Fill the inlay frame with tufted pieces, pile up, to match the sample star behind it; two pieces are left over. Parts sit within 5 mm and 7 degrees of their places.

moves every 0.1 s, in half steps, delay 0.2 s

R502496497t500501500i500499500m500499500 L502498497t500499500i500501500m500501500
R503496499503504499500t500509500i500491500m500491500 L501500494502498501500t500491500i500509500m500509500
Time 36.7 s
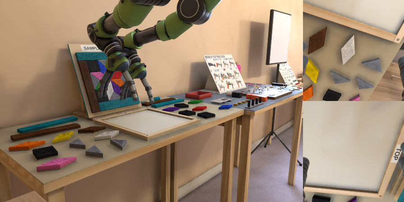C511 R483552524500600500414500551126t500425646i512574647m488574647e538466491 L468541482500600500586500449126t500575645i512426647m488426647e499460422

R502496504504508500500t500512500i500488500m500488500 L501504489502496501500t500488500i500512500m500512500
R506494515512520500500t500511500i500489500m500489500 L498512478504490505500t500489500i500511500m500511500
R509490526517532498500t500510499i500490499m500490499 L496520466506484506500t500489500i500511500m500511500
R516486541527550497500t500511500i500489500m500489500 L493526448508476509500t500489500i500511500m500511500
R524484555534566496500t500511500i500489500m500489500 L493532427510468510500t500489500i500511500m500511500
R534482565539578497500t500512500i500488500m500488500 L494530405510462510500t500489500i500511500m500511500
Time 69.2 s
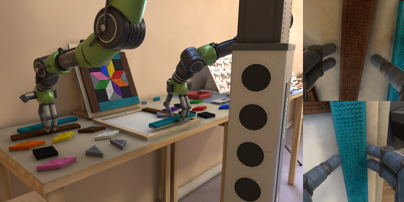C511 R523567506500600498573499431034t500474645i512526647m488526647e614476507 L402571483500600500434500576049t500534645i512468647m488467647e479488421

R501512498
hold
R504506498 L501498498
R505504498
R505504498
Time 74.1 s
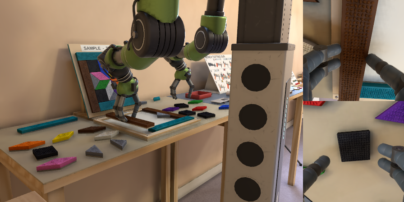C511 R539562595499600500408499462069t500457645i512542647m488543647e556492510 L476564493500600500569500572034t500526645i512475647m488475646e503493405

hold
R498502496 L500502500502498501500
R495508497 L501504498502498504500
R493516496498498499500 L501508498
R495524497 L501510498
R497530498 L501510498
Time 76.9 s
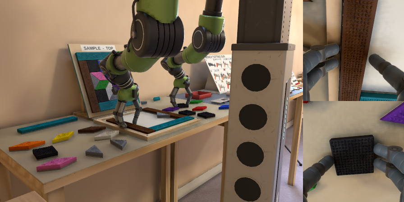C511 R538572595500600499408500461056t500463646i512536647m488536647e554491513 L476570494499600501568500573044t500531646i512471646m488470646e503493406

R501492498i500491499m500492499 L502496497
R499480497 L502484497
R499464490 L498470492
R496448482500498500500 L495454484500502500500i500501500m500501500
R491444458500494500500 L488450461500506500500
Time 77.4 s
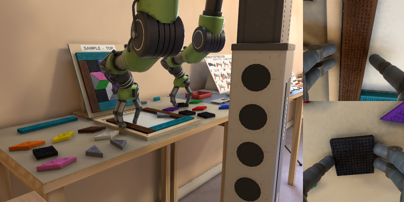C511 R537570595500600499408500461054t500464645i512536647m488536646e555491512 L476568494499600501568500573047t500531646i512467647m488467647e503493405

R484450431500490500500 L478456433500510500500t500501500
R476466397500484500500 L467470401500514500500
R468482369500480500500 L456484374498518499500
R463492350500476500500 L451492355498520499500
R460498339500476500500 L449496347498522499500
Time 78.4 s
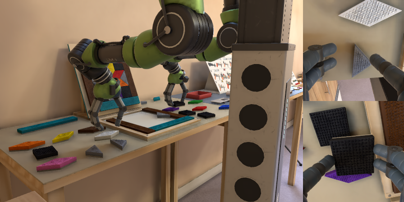C511 R526562550501600501420502440054t500464645i512536647m488536646e577490485 L462561451500600501583500556047t500532646i512468647m488468647e519491394

R465510354497476501500 L473506414497514501500
R471512380497480501500 L481504444
R480512410496486502500 L490502469
R487510442497492501500
R493506468497496501500
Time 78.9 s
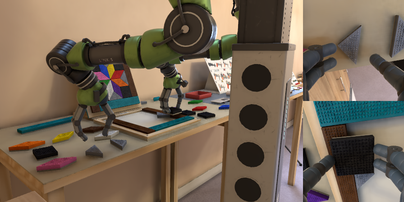C511 R520564524501600501430501429054t500464645i512536647m488536646e589488492 L456561434499600501587500549047t500532646i512468647m488468647e521491398

L501500498498500499500
hold
hold
hold
R501500503497500501500 L499506502
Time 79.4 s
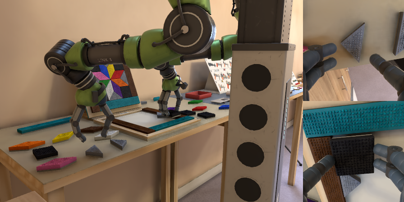C511 R519564520501600500431500428054t500464645i512536647m488536646e589488494 L456562434500600500587500549047t500532646i512468647m488468647e521491398

R502502504 L499514502
R502504504 L498526503
R502508501498498499500 L498536503
R502510501 L499542502
R500512500 L500544500
R503512499500500500500 L500538500
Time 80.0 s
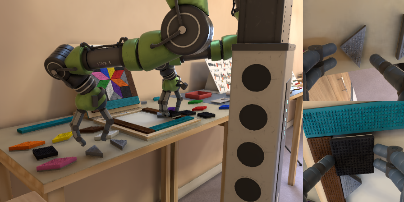C511 R519565520501600499431499427054t500464645i512536647m488536646e589488493 L456566434500600500587500549047t500532646i512468647m488468647e519491398

L503530499
R505506498
R507502499
hold
L500500500
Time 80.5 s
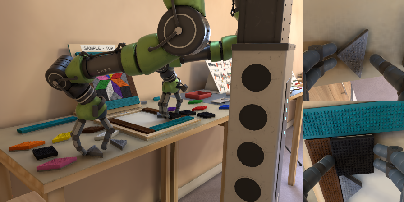C511 R520567520501600499431499427054t500464645i512536647m488536646e589488493 L456572435500600500587500549047t500532646i512468647m488468647e518491399

hold
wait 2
Rt500507499i500493499m500494499 L501500498t500496500i500505500m500504500
Rt500502500i500498500m500498500 Lt500495500i500506500m500505500
Rt500499500i500501500m500501500 Lt500495500m500505500
Rt500498500i500502500m500502500 Lt500495500i500506500m500505500
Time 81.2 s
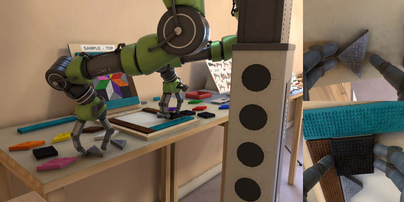C511 R520567520501600499431499427055t500464645i512536647m488536646e589488493 L456572435500600500587500549042t500530646i512471647m488471647e518491399

Rt500497500i500503500m500503500 Lt500495500i500506500m500505500
Rt500496500i500504500m500504500 Lt500495500i500506500m500505500
Rt500495500i500505500m500504500 Lt500495500i500506500m500505500
Ri500503500 Lt500500499i500501499m500505500
Lt500497499i500504499m500502499
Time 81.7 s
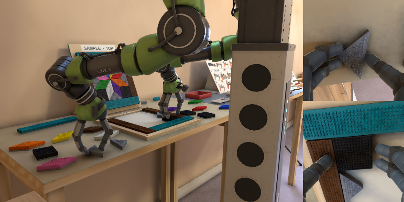C511 R520567520501600499431499427064t500460645i512540647m488540647e589488493 L456572434500600500587500549030t500524646i512477647m488477647e518491399

Lt500493498i500506498m500504499
Lt500490497i500507498m500505498
Lt500492498m500504499
L500496500m500505498
R501490498 L502486501501500503500
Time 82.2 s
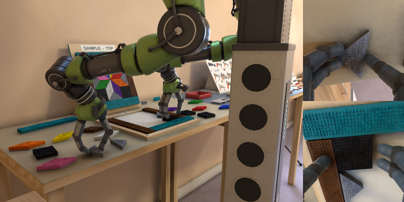C511 R520567520501600499431499427067t500457645i512542647m488542646e589488493 L456572434500600500587500549028t500523645i512478647m488478647e518491399

R502480501501500503500 L502470501504502505500
R500466504505506507500 L505448503507506511500
R498456512507514513500 L508432509512516519500
R493452528508528518500 L516432525516534525500
R488458546509544521500 L522440542516554528500
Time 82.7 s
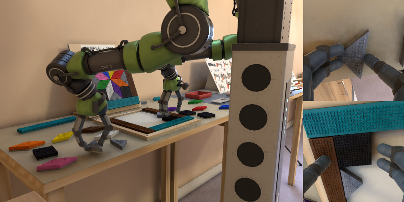C511 R520563521498600500430499429067t500457645i512542647m488542646e591487493 L456566435495600503589503546028t500523645i512478647m488478646e522491397

R481468565508562523500 L526458560512574527500
R474478579508578523500 L529472574509588526500
R470482589505586524500 L529484583505598524500t500491498i500508498m500506499
R469486595502590524500 L531490587501602523500t500490497m500507498
R473486597500590525500 L533490588500604525500i500509497
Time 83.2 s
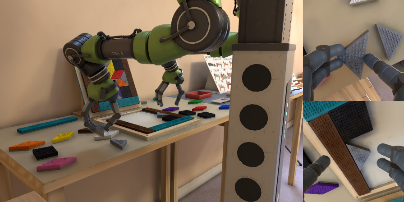C511 R516557533485598509408489462067t500457645i512542647m488542646e586488487 L460557447482597517598518502028t500523645i512478647m488478646e524489390

R475488596499592527500 L535490589500602525500
R475486596498592529500 L536490587500602525500
R478488596494592531500 L533492588497602526500
R477490597491592532500 L533494588492602526500
R477492597488592530500 L532496589491602525500
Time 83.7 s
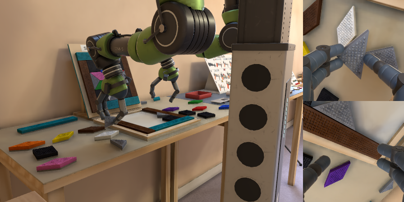C511 R510554552475595520407471522067t500457645i512542647m488542646e572491489 L466556464481594529573533440027t500523645i512478647m488478646e514491389

R475494596483592530500 L534498590487600523500
R475496596480594528500 L532502589484600523500
R475498596477594528500 L533502588483600522500
R475500596474596526500 L533506588481602521500
R474504595471596523500 L535512589474602517500
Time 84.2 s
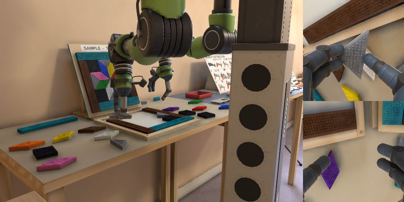C511 R504554571472592526445462574067t500457645i512542647m488542646e560493499 L472556482487594531512533406027t500523645i512478647m488478646e505493400

R472506594469598522500 L534520590465602513500
R467508594467598518500 L531530587458596506500
R464508592467600518500 L527534578453586501500
R459510592466602515500 L520532557458568497500
R455510587468606512500 L514524540468548496500
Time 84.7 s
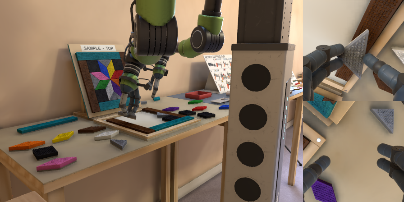C511 R498555590476594525509477597067t500457645i512542647m488542646e551490517 L478561499497599515448511415027t500523645i512478647m488478646e501491421

R450514584467608506500 L509514521481528496500
R446516580467608502500
R444520571469602498500
R445522561473592494500
R456518546481572494500
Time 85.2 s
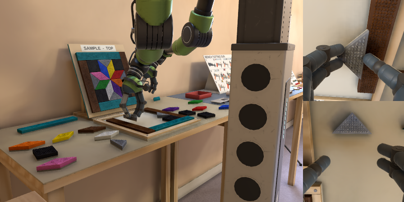C511 R488559607488598516572498570067t500457645i512542647m488542646e544484534 L480564504500600500431500428027t500523645i512478647m488478646e501488433

R469514531487552495500
R482506515
R493502505498514499500
hold
hold
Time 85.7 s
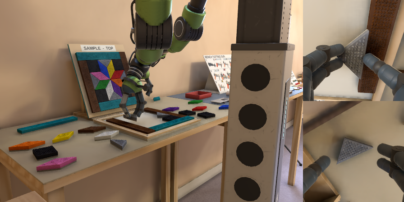C511 R482562614495600509591501541067t500457645i512542647m488542646e538479543 L480564504500600500431500428027t500523645i512478647m488478646e501488433

hold
hold
R499504497 L498502499
R499512497503500499500 L498504499500498500500
R500524496 L498508499
R500532496 L499510497
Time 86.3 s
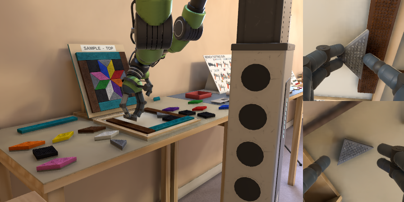C511 R482563614496599509592500540067t500457645i512542647m488542646e538478543 L480564504500600500431500428027t500523645i512478647m488478646e501488433

R500540496 L499512497
R500542496 L499512497
R502538497 L499510497
R501526498 L498508495
R502516497 L499504493
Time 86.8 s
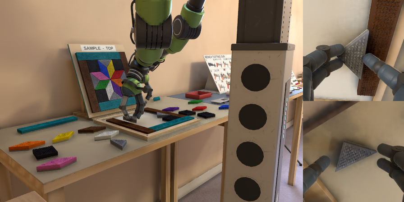C511 R482570613496599510592500540067t500457645i512542647m488542646e536476546 L479566504500600500432500427027t500523645i512478647m488478646e500488434

L499502493
hold
hold
hold
L499500497
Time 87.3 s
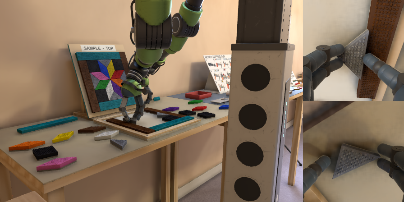C511 R482573614496599510592500540067t500457645i512542647m488542646e535474548 L479567504500600500432500427027t500523645i512478647m488478646e500488434

hold
hold
R499494497
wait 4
R503500495t500505500i500495500m500495500
hold
Rt500505500i500495500m500495500
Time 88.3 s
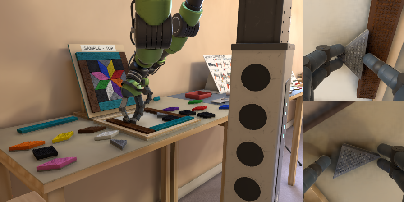C511 R482573614496599510592500540066t500458645i512541647m488541646e535475548 L479567504500600500432500427027t500523645i512478647m488478646e500488434

Rt500505500i500495500m500495500
Rt500505500i500495500m500495500
Rt500505500i500495500m500495500
Rt500505500i500495500m500495500
Rt500505500i500495500m500495500
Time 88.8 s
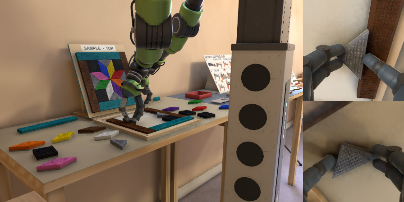C511 R482573613496599510592500540051t500466645i512534647m488534647e535475548 L479567504500600500432500427027t500523645i512478647m488478646e500488434

Rt500505500i500495500m500495500
Rt500499500i500495500m500495500
Ri500494500m500495500
Rm500495500
Ri500494500m500495500
Rt500501500i500494500m500494500
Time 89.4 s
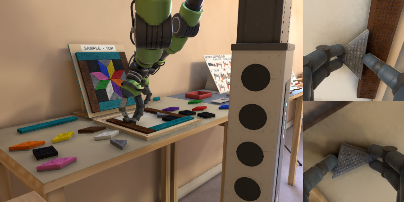C511 R482573613496599510592500540045t500466645i512529647m488528647e535475548 L479567504500600500432500427027t500523645i512478647m488478646e500488434

Rt500501500i500493499
Rt500501500i500493499m500494499
Rt500501500i500493499m500493499
Rt500501500i500493499
Rt500501499i500493499m500494499
Rt500500499i500493499m500494499
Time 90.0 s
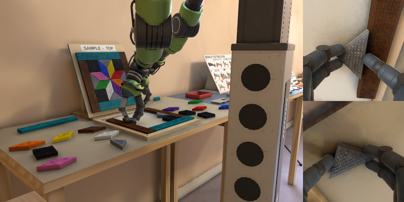C511 R482573613496599510592500540044t500463646i512523647m488523647e535475548 L479567504500600500432500427027t500523645i512478647m488478646e500488434

Rm500494500
Rt500507500i500494499
Rt500506501
Rm500497499
hold
Rt500505500
Ri500496499
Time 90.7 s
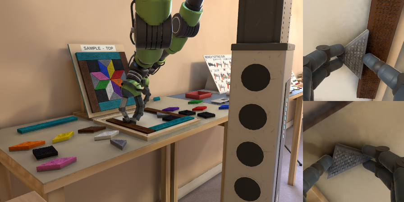C511 R482573613496599510592500540043t500461646i512521648m488520648e535475548 L479567504500600500432500427027t500523645i512478647m488478646e500488434

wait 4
Lt500495499i500505499m500504499
Lt500499500i500501500m500501500
Lt500501500i500499500m500499500
Lt500503500i500497500m500497500
Lt500504500i500496500m500496500
Lt500508500i500492500m500493500
Lt500510500i500491500m500492500
Lt500510500i500494499m500494500
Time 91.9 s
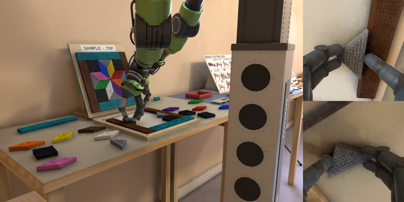C511 R482573613496599510592500540043t500461646i512521648m488520648e535475548 L479567504500600500432500427034t500526645i512474647m488474647e500488434

Lt500508500m500497500
Lt500502500
R502494497 L502494497t500499500
R502482497 L502486497t500497500
R506466494 L497476498500502500500
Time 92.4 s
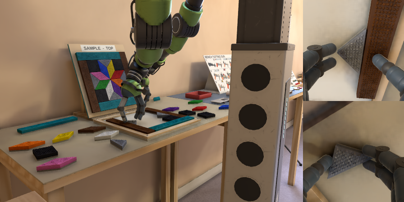C511 R482573613496599510592500540043t500461646i512521648m488520648e535475547 L479567504500600500432500427052t500536645i512468646m488468647e500488434

R511448488 L488466498500508500500
R528442475 L466462499500518500500
R551448455500498500500 L438466500500532500500
R571464427 L407474502500546500500
R585480399 L379486503500560500500
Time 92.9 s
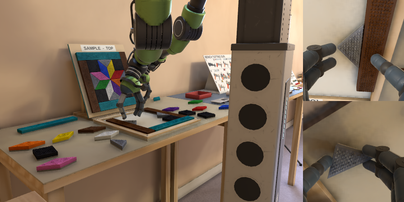C511 R484566612496599510592500540043t500460646i512521648m488520648e541481538 L476562504500600500428500431049t500534645i512467646m488468647e500488432

R586490376 L357492504499570502500
R576496357 L346496505499576502500
R559498343 L341498504501578503500
R541500335 L341498504501580503500
R522500331 L341498504503580502500
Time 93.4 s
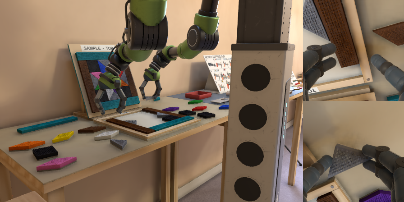C511 R499562591496599510591500541043t500460646i512521648m488520648e554491512 L452560505502600499406501466049t500534645i512467646m488468647e494488431

R509500330500498500500 L341498504503580502500
R501500331 L340500506503580502500
R498498329 L340500506502580504500
R500498330 L345502506502576504500
R504498330 L355504505503570502500
